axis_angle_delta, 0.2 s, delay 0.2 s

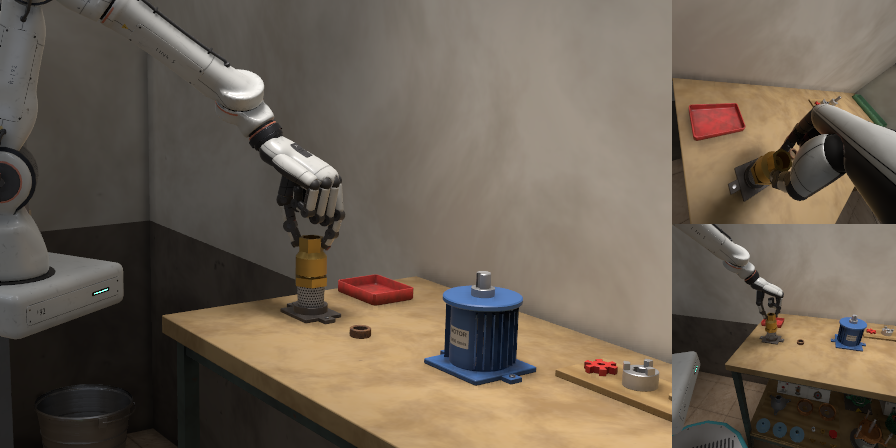R 516 311 148, 0 0 -100, 99 17 0, 19, tips 21 39 176, 22 95 178, 9 64 89, -15 61 79, -31 59 72. Base. Camera 1475 -1475 585, -44 87 -20, 89 46 2

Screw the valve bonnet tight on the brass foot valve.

position: 0.1 0.2 0.1; rotation: 0.00 -0.01 -1.00 31.4; gripper: 0.5; thumb: 0.3 1.7 -0.5; index: 0.3 -2.1 -0.6; middle: 0.0 0.0 0.0; ring: 0.0 0.1 0.0; little: 0.1 0.0 0.0
base: 0.0 0.0 0.0
